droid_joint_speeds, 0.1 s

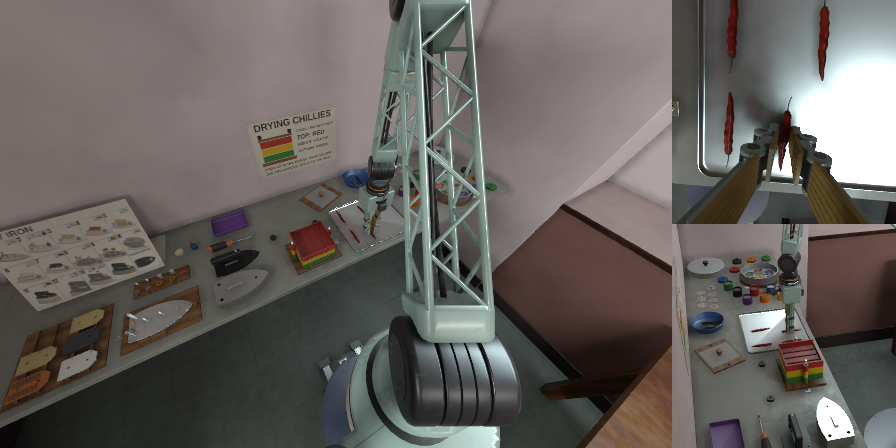R joints 28 49 124 -1 7 -23, 577 -287 30, 0 0 -100, -5 -100 0, 17. Torso joints 252. Base. Head -28 49. Camera 49 174 838, 58 -31 -75, -47 -88 0

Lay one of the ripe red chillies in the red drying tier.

[0.00, 0.00, 0.00, 0.00, 0.00, 0.00, 0.95, 0.000, 0.000, 0.000, 0.00, 0.00, 0.00]
